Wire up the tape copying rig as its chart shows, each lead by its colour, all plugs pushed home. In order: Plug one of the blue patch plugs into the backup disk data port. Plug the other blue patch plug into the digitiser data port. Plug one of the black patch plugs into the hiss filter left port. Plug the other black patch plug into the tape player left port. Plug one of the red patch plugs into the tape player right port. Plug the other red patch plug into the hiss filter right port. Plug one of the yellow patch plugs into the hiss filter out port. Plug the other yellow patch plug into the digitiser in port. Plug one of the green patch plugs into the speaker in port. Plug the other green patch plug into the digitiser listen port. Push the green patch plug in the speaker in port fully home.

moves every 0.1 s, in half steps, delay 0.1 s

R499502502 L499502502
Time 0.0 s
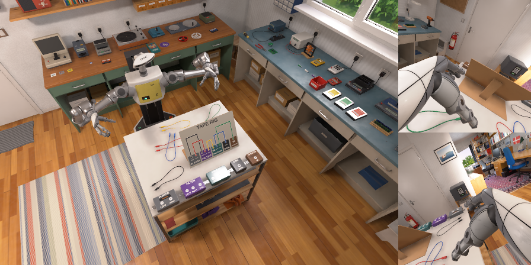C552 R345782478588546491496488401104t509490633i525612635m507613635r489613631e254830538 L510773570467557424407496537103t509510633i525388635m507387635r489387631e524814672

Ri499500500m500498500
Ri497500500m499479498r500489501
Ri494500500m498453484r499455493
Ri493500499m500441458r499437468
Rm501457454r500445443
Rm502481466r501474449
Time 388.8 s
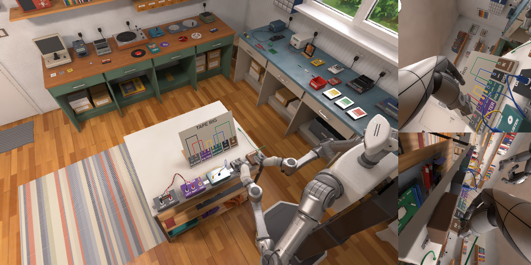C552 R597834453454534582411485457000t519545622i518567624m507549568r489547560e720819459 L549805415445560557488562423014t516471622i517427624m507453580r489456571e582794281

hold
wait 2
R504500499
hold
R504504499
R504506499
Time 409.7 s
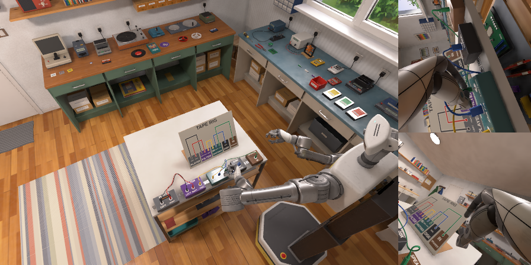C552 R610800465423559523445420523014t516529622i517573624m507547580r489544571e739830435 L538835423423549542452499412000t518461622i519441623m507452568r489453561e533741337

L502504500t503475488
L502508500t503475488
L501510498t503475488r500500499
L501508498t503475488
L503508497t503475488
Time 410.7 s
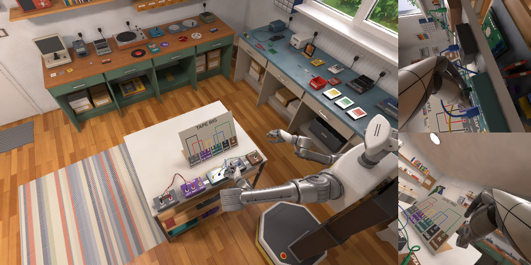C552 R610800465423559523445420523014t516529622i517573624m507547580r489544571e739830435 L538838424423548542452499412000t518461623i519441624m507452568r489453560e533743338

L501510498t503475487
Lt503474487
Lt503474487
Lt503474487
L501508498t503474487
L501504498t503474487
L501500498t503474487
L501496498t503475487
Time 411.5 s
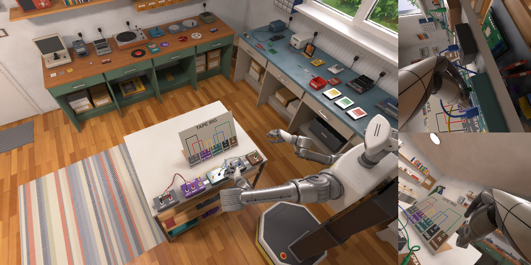C552 R610800465423559523445420523014t516529622i517573624m507547580r489544571e739830435 L538838423423548542452499412000t518461623i519441624m507452568r489453560e533743338

Lt503475487
Lt503475488
Lt503475488
Lt503475488
L502496500t503475487
Lt502478490i504521487m500500501r500500501
R504498499 Lt500492495i501507494m500501506r500502505
Lt499506499i499492499m500502509r500503508
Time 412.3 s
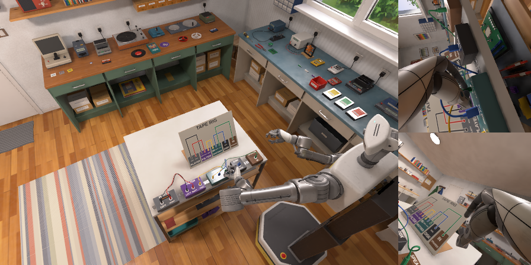C552 R610800465423559523445420523014t516529622i517573624m507547580r489544571e739830435 L538838423423549542452499412000t518460623i519441624m507452570r489454561e533743338

Lt498510500i498487500m500501507r500501506
L504496499t498512500i498486501r500501506
Lt499508501i499492501m499500502r500501505
Lt500502500i500498500m499500504
Li500501500
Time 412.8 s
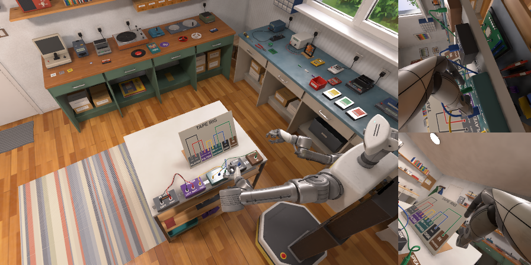C552 R610800465423559523445420523014t516529622i517573624m507547580r489544571e739830435 L538837423423549542452498412015t516472622i518427624m507454578r489457571e533743338

R501498496507500496500 L505496497
R499498488516500488500 L508492492
R495498479526500479500 L516484484
R491498473536500470500 L525476477
R488500470543498467500 L532456471501500498500e502472475
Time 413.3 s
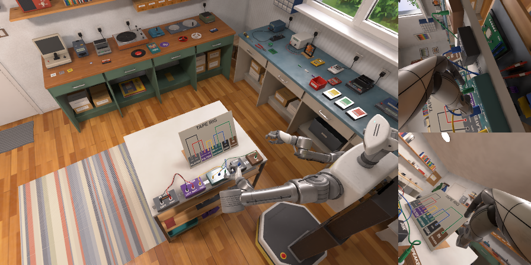C552 R609800463429563532437423512014t516529622i517573624m507547580r489544571e738829440 L540835421423549542452498412014t516471622i518427624m506454580r489457572e533742336

R490502468547496464500e477488547 L535432467504498493500e506452457
R492504467544494462500e456462573 L530404472508498484500e515432435
R489506464544492462500e448454581 L520382481512496474500e525414418
R489518464544490462500e443462570 L510390491516494465500
R486526460542488463500e439468546 L508414498519494454500
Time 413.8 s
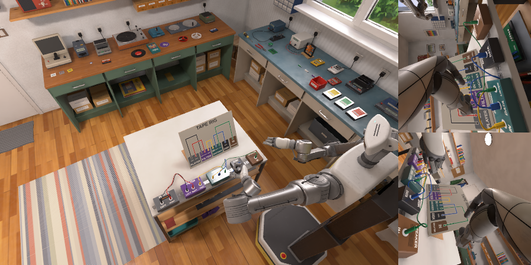C552 R606802455449565556416449482014t516529622i517573624m507547580r489544571e728821456 L547814415430557543455511412014t516471622i518427624m506454580r489457572e536728322

R485538456540486461500 L506446500520494450500
R483552451540484461500 L506472499518494448500
R479576456538484464500 L506488499515496453500
R473600466535484468500 L506494499511496462500
R473598492525488477500e477492506 L504496501507498478500
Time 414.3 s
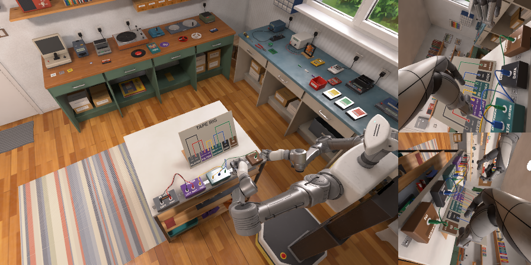C552 R601817445461555573409490459014t516529622i517573624m507547580r489544571e714815463 L549805415455574550470541414014t516471622i518427624m506454580r489457572e542717310

R475574523510492489500e493490514 L504498501
R481546538
R486526536 L504498501500500500500
R490512525498500500500
R494506516
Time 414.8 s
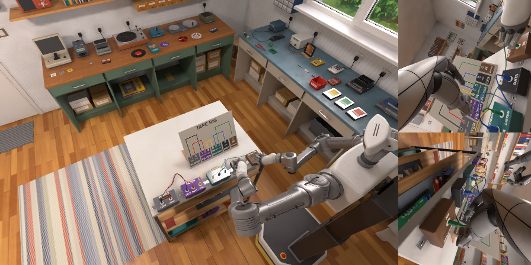C552 R595832451462552576411500455014t516529622i517573624m507547580r489544571e712814465 L549805415460576551474544414014t516471622i518427624m506454580r489457572e542717309

R498502507
R501500504
hold
hold
hold
R504498501t501503500i501496500
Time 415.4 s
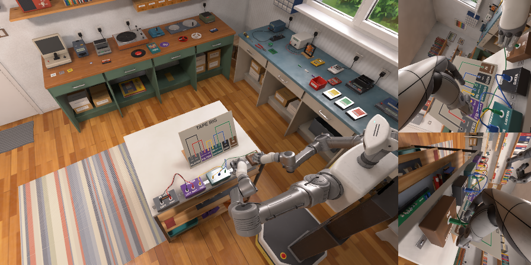C552 R594833452461553576411500455014t516529622i517573624m507547580r489544571e712813465 L549805415460576551474544414014t516471622i518427624m506454580r489457572e542717309

R507498504t501505500i501495500
Ri501495500
Rt500504500i500495500
R502498500t501504500i500495500
Rt501504500i501495500
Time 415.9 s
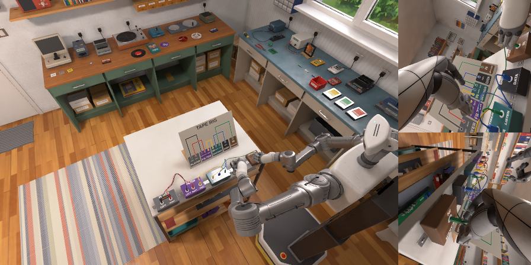C552 R595833453462553576411500455005t517535622i518566624m507547580r489544571e713813466 L549805415460576551474544414014t516471622i518427624m506454580r489457572e542717309

Rt501504500i501495500
Rt501504500i501495500
Rt501504500i500495500
Rt501504501i500495500
Rt501504500i500500499
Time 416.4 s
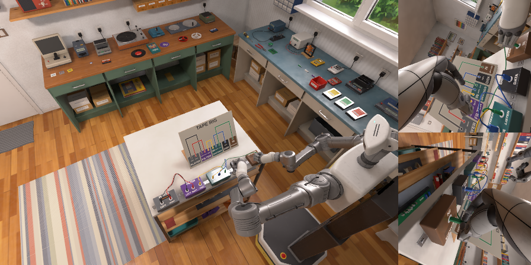C552 R595833453461553576411500455000t518541622i519560624m507547580r489544571e713813466 L549805415460576551474544414014t516471622i518427624m506454580r489457572e542717309

Rt500502500i500497499
R504504501t501510496i502488494m500500498r500500498
R502506500t502518492i504480489m500500496r500500497
R502510500t502520490i504479487r500500497
R502514501t502522489i505478485m500500496r500500497
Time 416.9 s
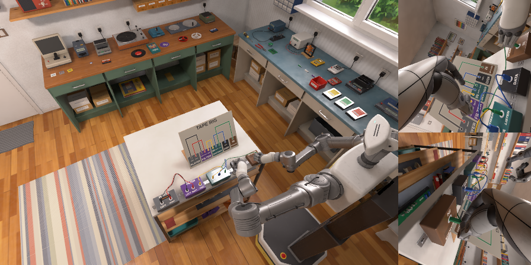C552 R595833453461552576411500455000t518543622i519558624m507547577r489544569e713813465 L549805415460576551474544414014t516471622i518427624m506454580r489457572e542717309

R504516501t503524488i506476484m500500497r500500497
R504520501t503524487m500500497r500500497
R504524501t503524487m500500497r500501497
R504526501t503524487m500500497r500501497
Rt503524488m500500497r500501497
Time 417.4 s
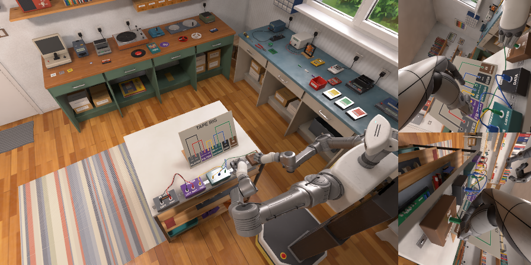C552 R595833453460552576411499454000t518542622i519558624m507547573r489544564e713814465 L550805415460576551474544414014t516471622i518427624m506454580r489457572e542717309

Rt503524488m500500497r500501497
Rt503524488m500500497
Rt503524488m500501498r500501498
Rt503524488m500501498r500501499
R505522503t503524488
R505516503t503524488
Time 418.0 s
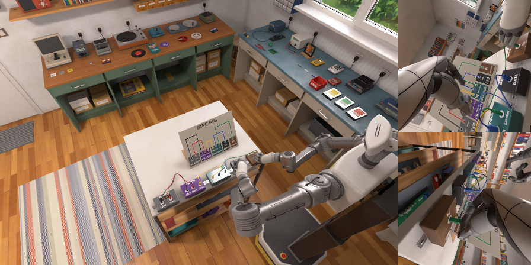C552 R595833453460552576411499454000t518542622i519558624m507548568r489546560e713814465 L550805415460576551474544414014t516471622i518427624m506454580r489457572e542717309

R505512503t503524488
R504508501t503524488
R504502501t503524488
R504500501t503524488
R504498501t503524487i505477484
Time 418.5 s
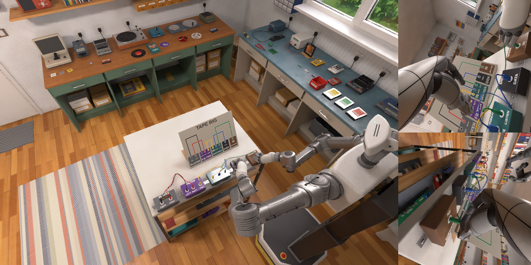C552 R595833453461553576411500455000t518543622i519557624m507548568r489546560e713814465 L549805415460576551474544414014t516471622i518427624m506454580r489457572e542717309

Rt503524487
Rt503524488
Rt502518492i504482489m500501499
Rt501515493i503485491 L504498499t500503500i500498500
Rt499503499i500497498m499500502r500499503 Lt499506500i499495500
Rt496480506i498518505m499499505r500497507 L504498499t499509500i499491500
Rt495473506i497530506m500499508r500498506 Lt498511503i499490503
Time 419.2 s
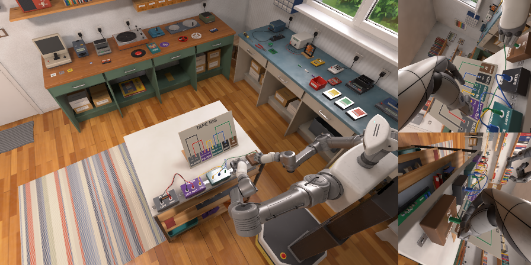C552 R595833453461553576411500455000t518543622i519557624m507549567r489546561e713813466 L549805415460576551474544414017t516473622i517425624m506453580r489457572e542717309

Rt495474505i497532505m500499506r500499506 Lt498511505i500489506
Rt497484500i499517501m500500507r500500505
Rt499493500m500500506 Lt499505502i500496502
Rt500497499i500499500m500500505
R503498497t500499500 L504496499
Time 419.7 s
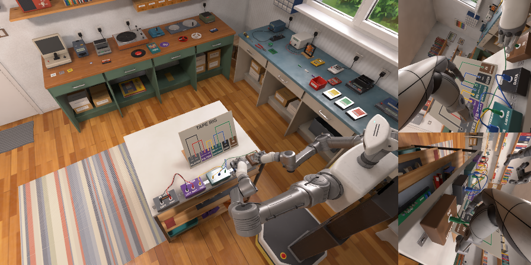C552 R595833453462553576411500455039t513513628i516589629m507547579r489544571e713813466 L549805415460576551474544414038t513487627i517411629m506453580r489457572e542717309

R506496492 L504488499t500499500
R512492483 L504478499t500500501
R519484468e499502494 L505466497
R525468459499500502500 L505458495
R532436457495502505500 L507454494
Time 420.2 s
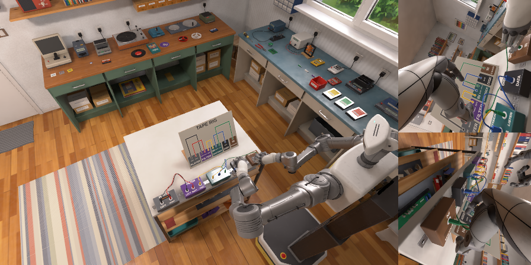C552 R597830448461553576411500454039t513513628i516588630m507547580r489544571e713814464 L550800414460576551474544414039t513487628i516411629m506453580r489457572e545713305

R536408464490502511500 L505454495
R536386487485504516500e499494511 L505454497
R543380516481504521500 L505456497
R565394544474504527500 L505456497
R586416565470504530500 L507456496
